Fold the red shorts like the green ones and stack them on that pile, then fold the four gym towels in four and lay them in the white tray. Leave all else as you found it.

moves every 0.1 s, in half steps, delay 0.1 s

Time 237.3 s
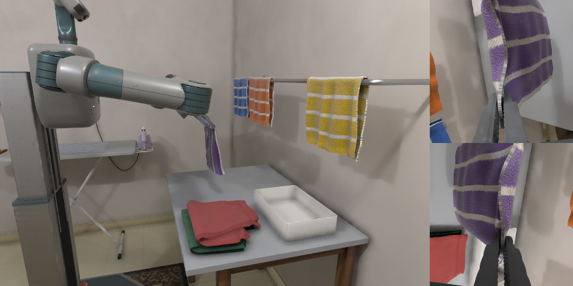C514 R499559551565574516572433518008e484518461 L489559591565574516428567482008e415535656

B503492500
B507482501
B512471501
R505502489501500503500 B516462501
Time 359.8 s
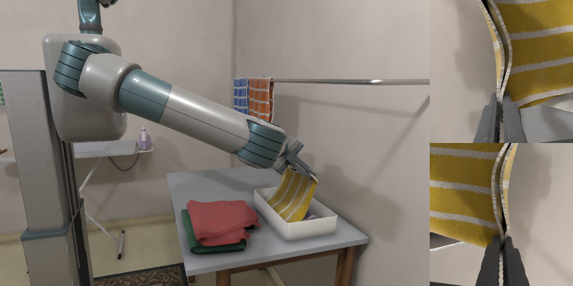C514 R595595487576563518561422515006e524538394 L585595529575563519439577485006e474553577

R520534504500500500500 L517536505
R517532505 L515532504497500501500
R514530504 L514530504
R510526502499500502500 L510526502499500502500
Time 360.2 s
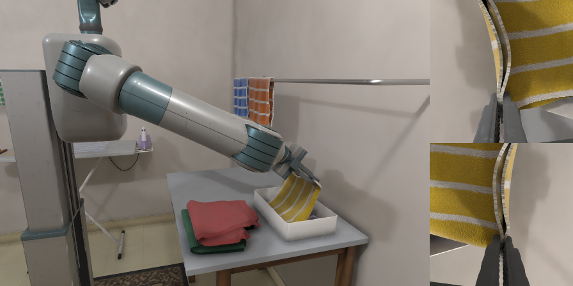C514 R599601488576562518561422515006e523541396 L588601530576562519439578486006e474554574

R506518501 L506518501
R502508501 L502508501
hold
hold
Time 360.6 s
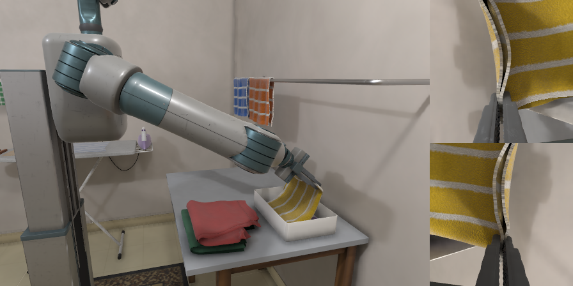C514 R601605488575563518562423515006e523543398 L590605531575563519438577485006e475555573

R496500498501500498500
hold
R498500499
hold
hold
